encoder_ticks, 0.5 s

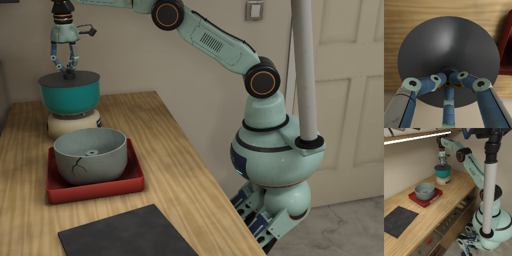R joints 18 39 36 3 95 -81, 585 -186 236, 0 -1 -100, 45 89 -1, 10, tips 0 -12 146, 10 5 146, -13 9 147. Torso joints 209. Base. Camera 568 1246 585, -26 -89 -38, -96 28 0
2254,2496,2455,2077,3129,1129,10,0,-12,146,10,5,146,-13,9,147,209,0,0,2048

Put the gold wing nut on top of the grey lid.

2250,2497,2454,2075,3130,1870,0,-1,-1,140,1,2,142,1,-4,138,209,0,0,2048
